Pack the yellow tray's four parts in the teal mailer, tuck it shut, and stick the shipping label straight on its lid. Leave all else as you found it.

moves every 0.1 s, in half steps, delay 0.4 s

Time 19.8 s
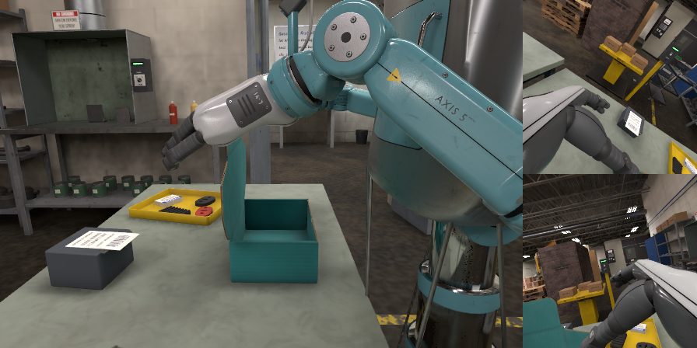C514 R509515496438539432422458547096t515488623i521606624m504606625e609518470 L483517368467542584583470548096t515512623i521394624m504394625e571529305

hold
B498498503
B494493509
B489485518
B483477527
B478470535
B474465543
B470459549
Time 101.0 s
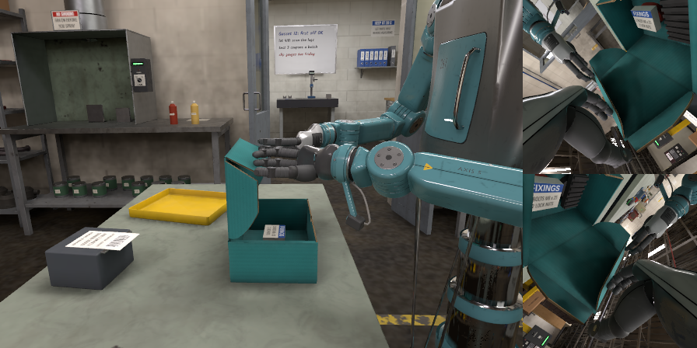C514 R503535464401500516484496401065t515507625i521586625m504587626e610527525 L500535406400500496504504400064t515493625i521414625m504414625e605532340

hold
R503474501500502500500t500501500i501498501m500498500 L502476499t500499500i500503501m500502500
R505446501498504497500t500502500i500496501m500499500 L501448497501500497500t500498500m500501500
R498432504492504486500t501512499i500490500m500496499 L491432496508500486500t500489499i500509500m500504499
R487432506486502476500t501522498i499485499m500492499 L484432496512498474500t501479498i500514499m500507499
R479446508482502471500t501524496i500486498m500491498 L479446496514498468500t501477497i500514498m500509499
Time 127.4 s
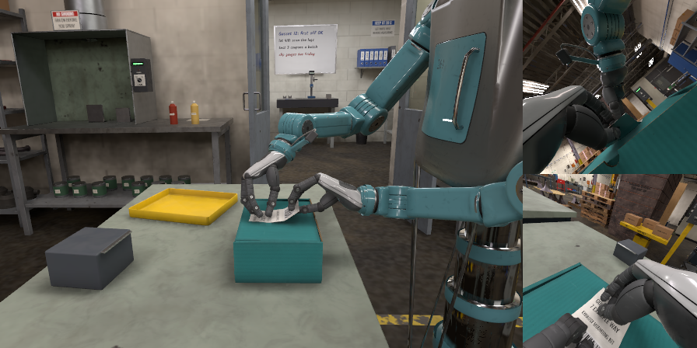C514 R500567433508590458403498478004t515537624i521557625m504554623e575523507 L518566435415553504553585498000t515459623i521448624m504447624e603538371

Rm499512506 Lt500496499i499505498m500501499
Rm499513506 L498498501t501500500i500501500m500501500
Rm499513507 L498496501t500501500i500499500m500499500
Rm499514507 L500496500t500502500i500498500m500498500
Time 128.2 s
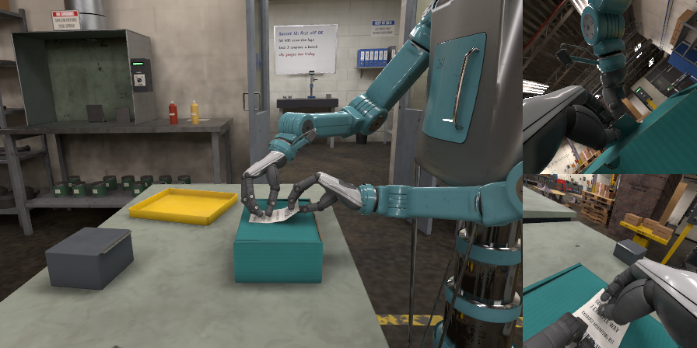C514 R500567433508590458403498478004t515537624i521557625m504554624e575523507 L517565435415553504553585498000t515460623i521447625m504447624e603538371

L510500501t500501499
Rm499518507 L512500500
Rm499519507 L513500502t500499499
Rm499519507 L514498501t500498499
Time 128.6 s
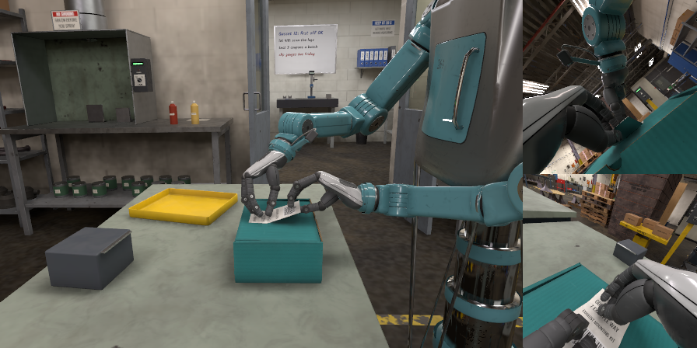C514 R500567433508590458402498478004t515537624i521557625m504554624e575523507 L518565435415553504553585498005t515464623i521444624m504443624e604538371

L514498501
L513500502t500497499
Rm498516506 L511500503
L513500502
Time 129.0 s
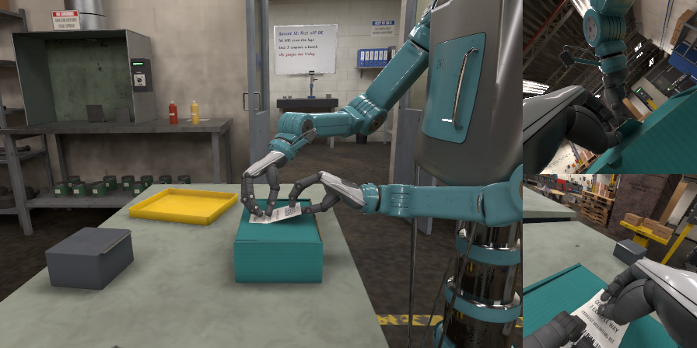C514 R500567433508590458402498478005t515537624i521557625m504556625e575523507 L519565435415553504553585498008t516466623i521443624m504442624e605538370

Rm498515506 Lt500498499
L510498501
Rm498514506 Lt500498499
hold
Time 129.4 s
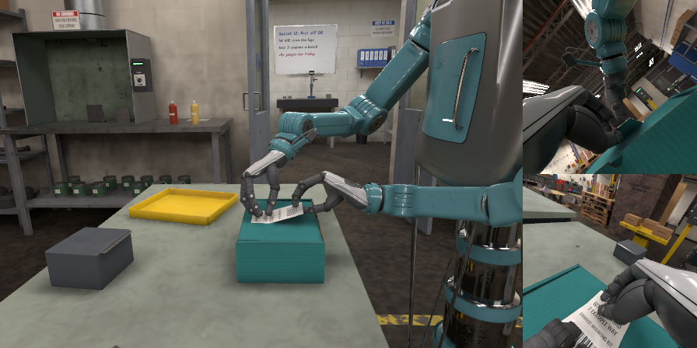C514 R500567433508590458403498478006t515537624i521557625m504558626e575523507 L520565435415553504553585498007t515464623i521443624m504442624e605538370

hold
L507498503
Rm499513505 L508498502
L510498501
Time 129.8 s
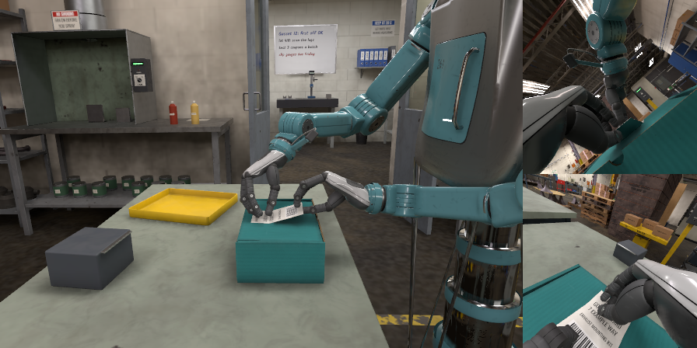C514 R500567433508590458403498478006t515537624i521557625m504558626e575523507 L521565435415553504553585498006t516464623i521443624m504442624e606538370

L510498501
Rm499513505 Lm500499500
Rm499512505 Lt500502502i500498501m500498501
Lt500504502i500497501m500497501
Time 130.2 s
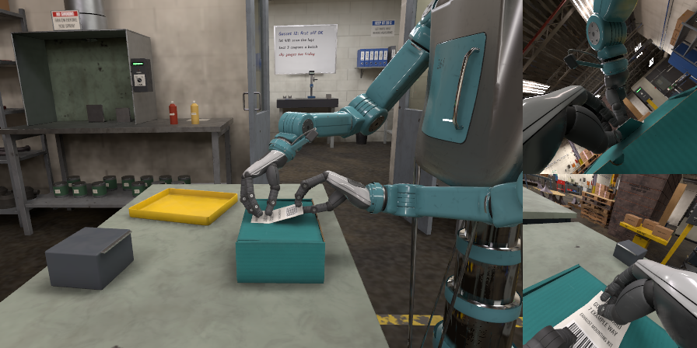C514 R500567433508590458403498478006t515537624i521557625m504558626e575523507 L522565435415553504553585498006t515463623i521443624m504442624e606538369

Rm499511505 Lt500504502i500497501
Li500498500
Rm499511505 Lt500502500
Rm498510505 Li500499500
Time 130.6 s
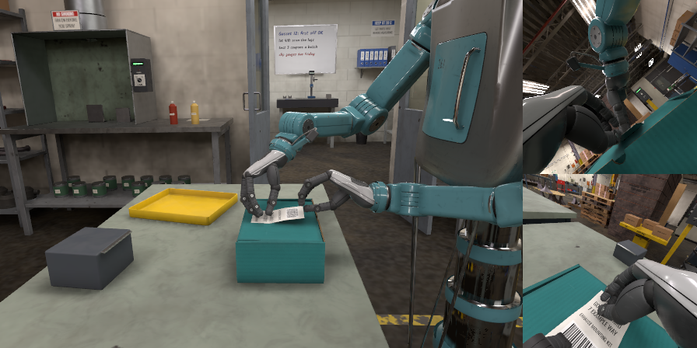C514 R500567433507590458403498478006t515537624i521557625m504558626e575523507 L524564435415553504553585498007t515463623i521442625m504441624e607538369

L497502499
hold
Rm499510505
hold
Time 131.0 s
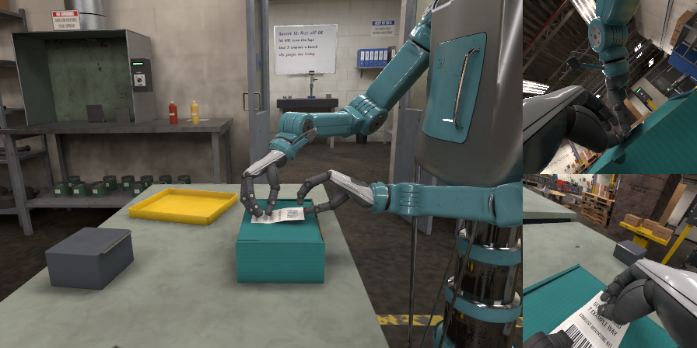C514 R500567433507590458403498478006t515537624i521557625m504558626e575523507 L523564435415553504553585498012t515467624i521440625m504439625e607538369

hold
R498502501500500500500m499509504
hold
R497504499
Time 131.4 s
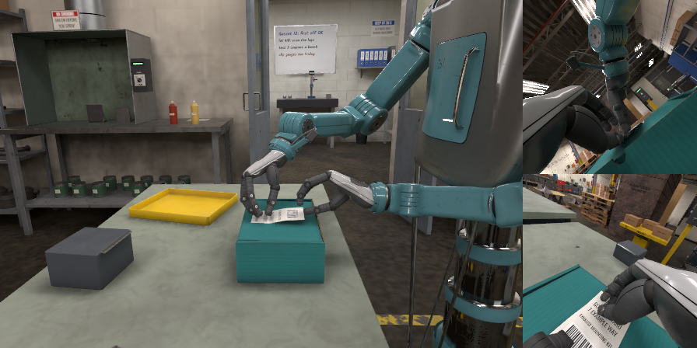C514 R500567433507590458403497478006t515537624i521557625m504558626e575523507 L523564435415553504553585498013t515467624i521439625m504439625e607538369

Rm499506502
Rm500505502
R500500500500500500500m500504502
hold
Rm500502500
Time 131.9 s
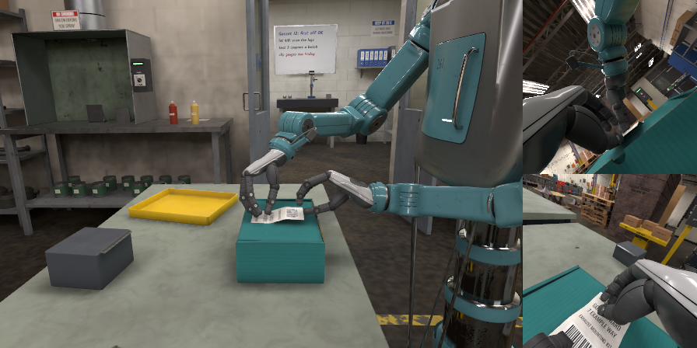C514 R500566433507590458403497478007t515537624i521557625m504560627e575523507 L523564435415553504553585498013t515467624i521439625m504439625e607538369

Rm500500499
Rt500498500i500502500m500501499 L501500497
Rt500492500i500508500m500507499 L511494484
Rt500490500i500510500m500510498 L525488464
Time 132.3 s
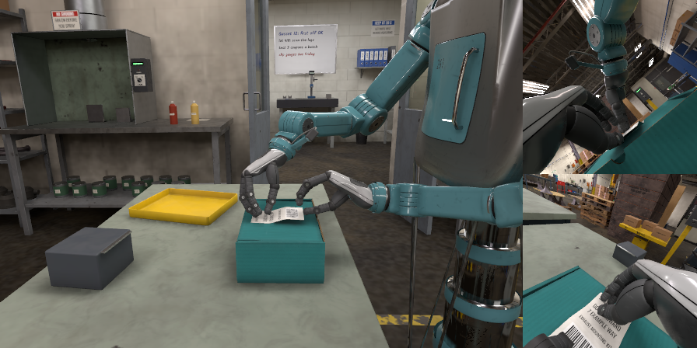C514 R500566433507590458403497478008t515537624i521557625m504562628e575523507 L523564435415553504553585498013t515467624i521439625m504439625e607538369

R507488503502502496500m500508498 L531482439
R518478503502506496500m500501499 L527478421500504500500
R540484501502514503500m500497500 L512476411499506498500
R564500499502522511500 L495474407499508498500
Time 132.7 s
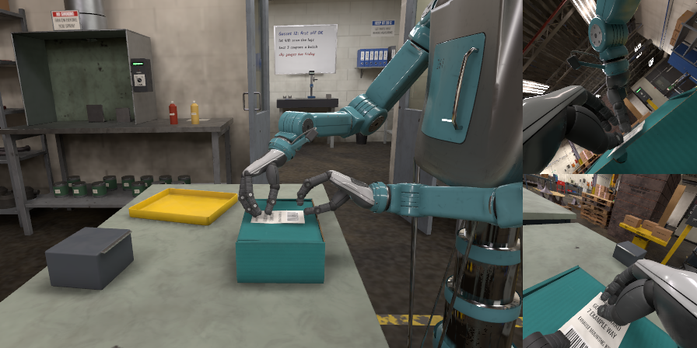C514 R500566433507590458403497478016t515532624i521561625m504566627e575523507 L525564432415553504553585498013t515467624i521439625m504439625e610538365

R559508497503522512500 L488472407499510498500
R538512498502516508500 L487472408499510498500
R520522498500508504500 L485474409500508500500
R506528499 L486476415500508500500
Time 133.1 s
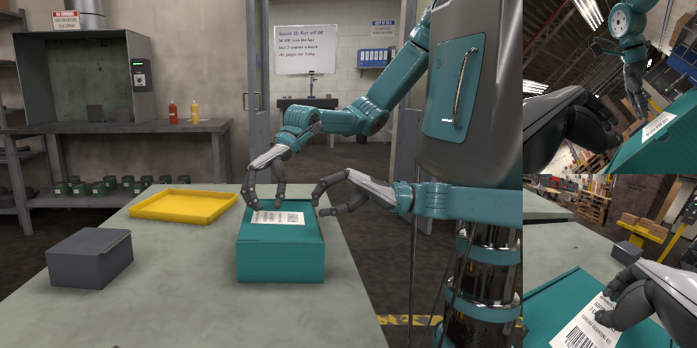C514 R506563434503591459401496485026t515527624i521567625m504569625e583527509 L529559415416554507554584496013t515467624i521439625m504439625e614534344

R501520502 L490480433499506498500
L493484453500504500500
R503508501501500509500 L496492474
R504508500501500518500m500501501 L498498492500500500500
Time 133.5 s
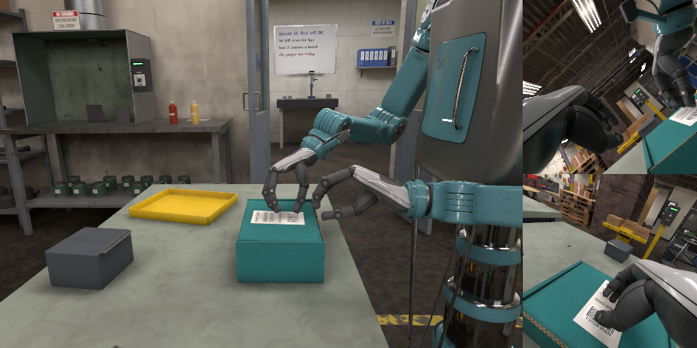C514 R513567433494591460401491495026t515526624i521567625m504568625e591531507 L526553395418555513555583491013t515467624i521439625m504439625e613523324

R505506501502500515500 L500500500
hold
hold
Rt499498501
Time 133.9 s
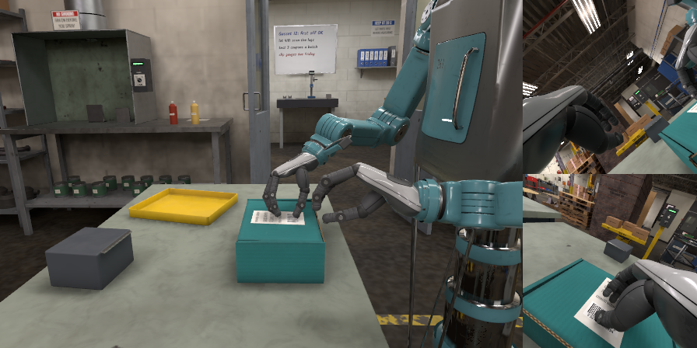C514 R513567433490591460401487495025t515527624i521567625m504566625e592531507 L525550387418556515555583490013t515467624i521439625m504439625e613518318

hold
hold
Rt499497501
hold
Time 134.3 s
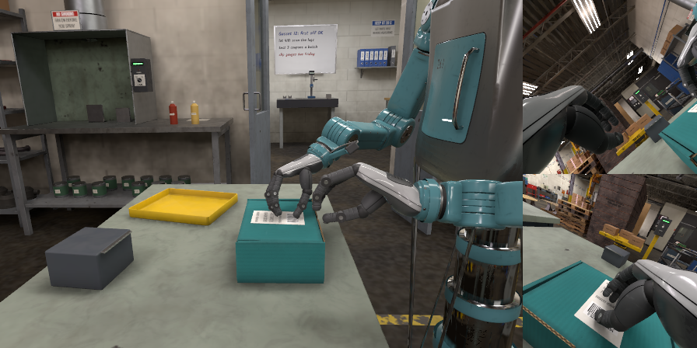C514 R514567433484590460402481495025t516527624i521567625m504568626e595532507 L525550387418556515555583490013t515467624i521439625m504439625e613518318

hold
L502502499
Rt498497500
hold
Rt498496500
hold
R500496500
R501472502
R502450520499498498500t499498500e485486530
R508448551499494494500t501502500e484474563
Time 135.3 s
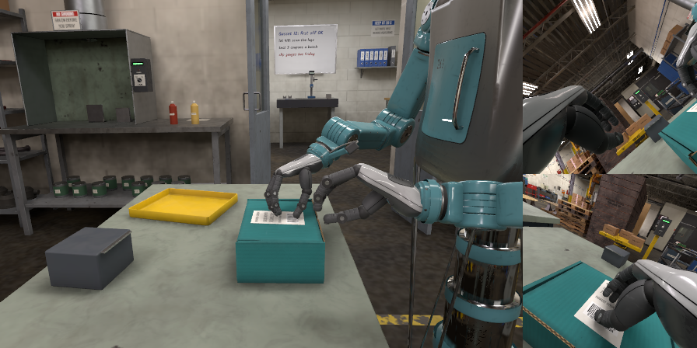C514 R513567433484590460402481495026t515527624i521567625m504568626e595532507 L525550387418556515555583490013t515467624i521439625m504439625e613518318

R514458578500490488500e492464587
R517468590500488488500e498454594
R516472593500488488500e504444596
R516472596499490487500
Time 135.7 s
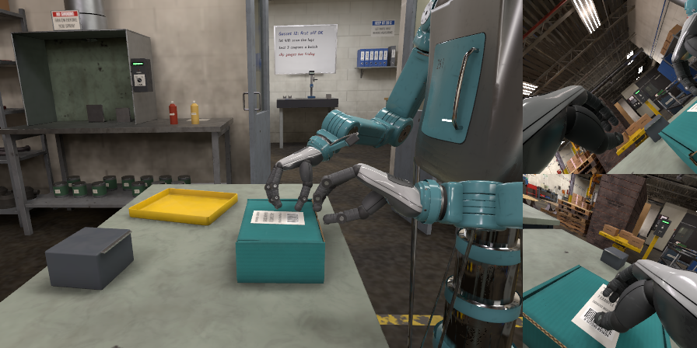C514 R514560436486590460402482494029t514524624i521567625m504568626e593530514 L525550387418556515555583490013t515467624i521439625m504439625e613518318

R516474596499490487500 L500500500
R517476590499488487500
R514478578498490489500
R510482559499494491500
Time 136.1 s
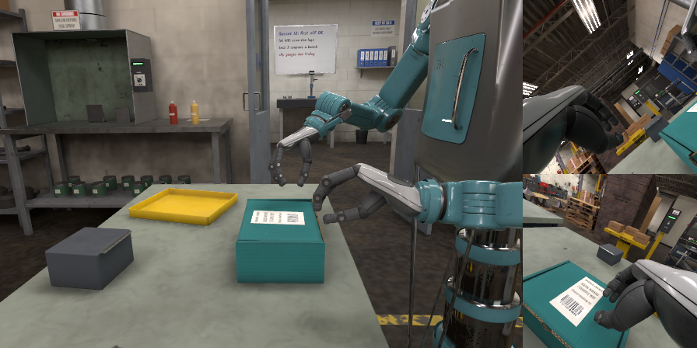C514 R518553456497591459401490486026t515526624i521567625m504568626e594518534 L525550387418556515555583490013t515467624i521439625m504439625e613518318

R506488536500496496500
R503496517
R500500504
hold
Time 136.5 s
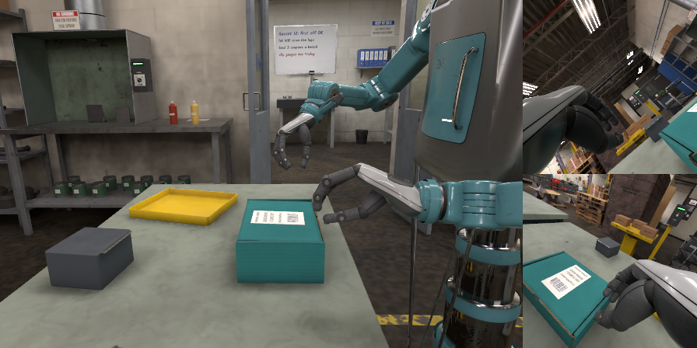C514 R522548474507591459402498480026t515526624i521567625m504568626e598505548 L525550387418556515555583490013t515467624i521439625m504439625e613518318

hold
hold
hold
hold
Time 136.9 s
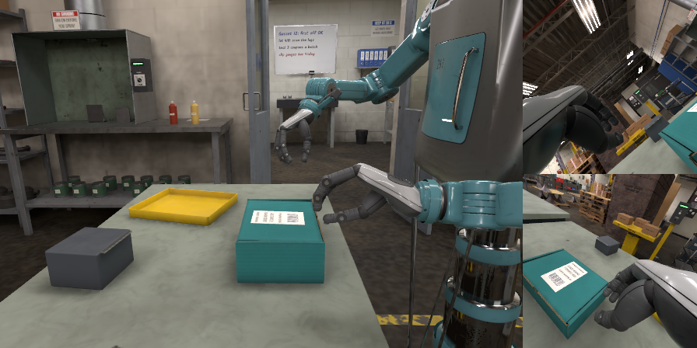C514 R522547477509591459402499478026t515526624i521567625m504568626e598504549 L525550387418556515555583490013t515467624i521439625m504439625e613518318

hold
hold
hold
hold
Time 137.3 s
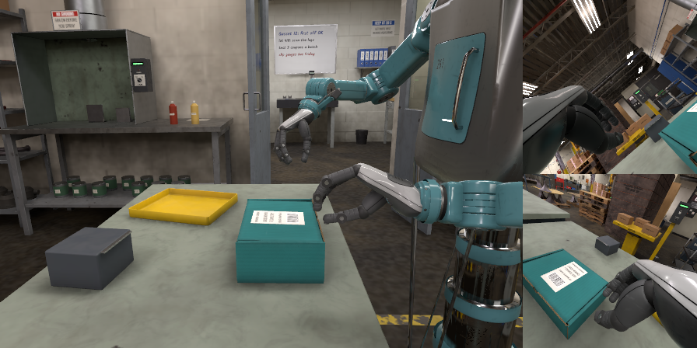C514 R522547477509591459402500478026t515526624i521567625m504568626e598504549 L525550387418556515555583490013t515467624i521439625m504439625e613518318

hold
hold
hold
hold
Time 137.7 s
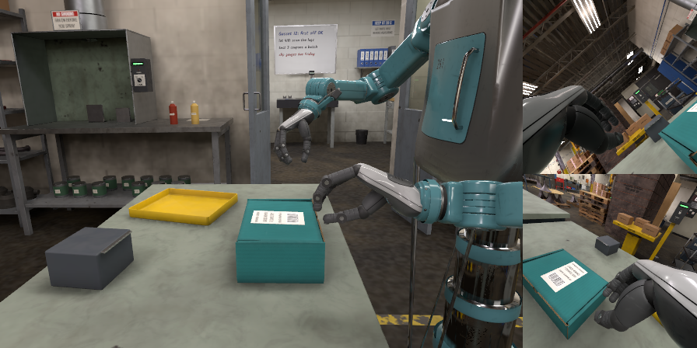C514 R522547477509591459402499478026t515526624i521567625m504568626e598504549 L525550387418556515555583490013t515467624i521439625m504439625e613518318

done
